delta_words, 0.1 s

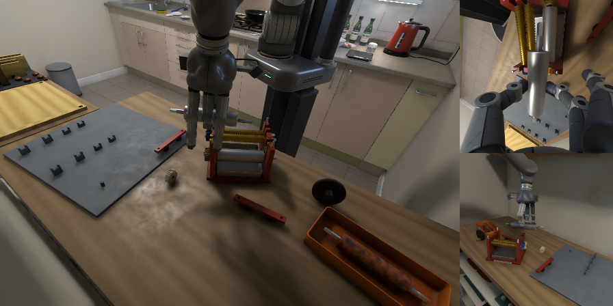R -28 282 485, -2 96 28, -10 27 -96, 31, tips 0 -27 175, 30 95 175, 0 27 178, -30 97 176. Base. Camera 480, 4 65 76, 100 -7 0

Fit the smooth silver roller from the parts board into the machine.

R right 50 down 7 near 6 tipaway 4 ccw 3 tipright 2 close 15t500528488i500500500m500457479r500500500 B500500500
